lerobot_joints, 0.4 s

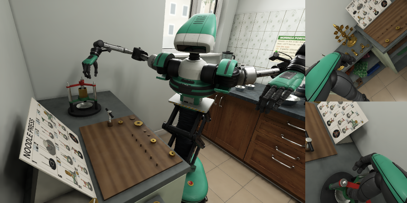R joints 73 110 -54 94 115 -68 -26, 391 -566 274, 0 -1 -100, 98 21 0, 46, tips 15 16 124, 24 77 126, 6 77 125, -10 40 67, -21 39 59. L joints 79 123 -48 121 128 -72 -25, 322 411 321, 1 0 -100, -87 50 -1, 96, tips 15 12 123, 21 -106 124, 4 -106 125, -13 -107 122, -28 -104 102. Torso joints 230. Base. Camera 1003 339 539, -77 -51 -39, -57 82 5
{"right_j1.pos": 72.9, "right_j2.pos": 110.4, "right_j3.pos": -53.5, "right_j4.pos": 94.3, "right_j5.pos": 114.6, "right_j6.pos": -68.1, "right_j7.pos": -25.8, "right_grip.pos": 48, "right_thumb_x.pos": 15.0, "right_thumb_y.pos": 16.2, "right_thumb_z.pos": 124.2, "right_index_x.pos": 23.7, "right_index_y.pos": 76.8, "right_index_z.pos": 125.6, "right_middle_x.pos": 5.8, "right_middle_y.pos": 76.7, "right_middle_z.pos": 124.9, "right_ring_x.pos": -9.9, "right_ring_y.pos": 40.0, "right_ring_z.pos": 66.5, "right_little_x.pos": -21.3, "right_little_y.pos": 39.1, "right_little_z.pos": 59.2, "left_j1.pos": 79.1, "left_j2.pos": 122.7, "left_j3.pos": -47.6, "left_j4.pos": 120.9, "left_j5.pos": 128.1, "left_j6.pos": -72.2, "left_j7.pos": -24.7, "left_grip.pos": 100, "left_thumb_x.pos": 15.1, "left_thumb_y.pos": 12.0, "left_thumb_z.pos": 123.1, "left_index_x.pos": 21.1, "left_index_y.pos": -105.7, "left_index_z.pos": 124.2, "left_middle_x.pos": 4.0, "left_middle_y.pos": -106.2, "left_middle_z.pos": 125.3, "left_ring_x.pos": -12.5, "left_ring_y.pos": -106.9, "left_ring_z.pos": 121.5, "left_little_x.pos": -28.1, "left_little_y.pos": -104.4, "left_little_z.pos": 102.2, "t1.pos": 230.5, "forward.pos": 0.0, "left.pos": 0.0, "turn_left.pos": 0.0}

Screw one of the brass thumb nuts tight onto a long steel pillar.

{"right_j1.pos": 70.8, "right_j2.pos": 113.3, "right_j3.pos": -54.8, "right_j4.pos": 114.2, "right_j5.pos": 109.6, "right_j6.pos": -58.0, "right_j7.pos": -9.9, "right_grip.pos": 41, "right_thumb_x.pos": 15.1, "right_thumb_y.pos": 21.0, "right_thumb_z.pos": 124.1, "right_index_x.pos": 23.7, "right_index_y.pos": 73.4, "right_index_z.pos": 125.0, "right_middle_x.pos": 5.8, "right_middle_y.pos": 74.2, "right_middle_z.pos": 124.4, "right_ring_x.pos": -9.9, "right_ring_y.pos": 40.0, "right_ring_z.pos": 65.0, "right_little_x.pos": -21.0, "right_little_y.pos": 39.2, "right_little_z.pos": 59.6, "left_j1.pos": 79.1, "left_j2.pos": 122.7, "left_j3.pos": -47.6, "left_j4.pos": 120.9, "left_j5.pos": 128.2, "left_j6.pos": -72.2, "left_j7.pos": -24.7, "left_grip.pos": 100, "left_thumb_x.pos": 15.1, "left_thumb_y.pos": 12.0, "left_thumb_z.pos": 123.1, "left_index_x.pos": 21.1, "left_index_y.pos": -105.7, "left_index_z.pos": 124.2, "left_middle_x.pos": 3.9, "left_middle_y.pos": -106.2, "left_middle_z.pos": 125.3, "left_ring_x.pos": -12.6, "left_ring_y.pos": -106.9, "left_ring_z.pos": 121.5, "left_little_x.pos": -28.2, "left_little_y.pos": -104.4, "left_little_z.pos": 102.2, "t1.pos": 230.5, "forward.pos": -0.1, "left.pos": 0.0, "turn_left.pos": 0.0}
